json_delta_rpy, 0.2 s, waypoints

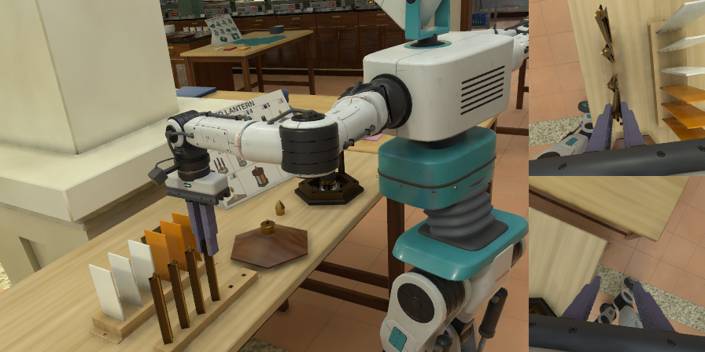R 330 -360 973, 0 0 -100, -85 -53 0, 62. L 214 555 974, 0 0 -100, 96 29 0, 16. Base. Camera -614 1001 1502, 74 -55 -38, -63 -77 -11

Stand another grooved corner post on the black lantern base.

{"right": {"rotation": {"roll": 0.0, "pitch": 0.0, "yaw": 0.8}}, "left": {"position": {"x": 0.7, "y": -0.2, "z": 16.5}, "rotation": {"roll": 0.2, "pitch": -0.1, "yaw": 0.1}, "grip": 0.00}, "base": {"forward": 0.5, "left": 0.1, "turn_left": 0.0}}
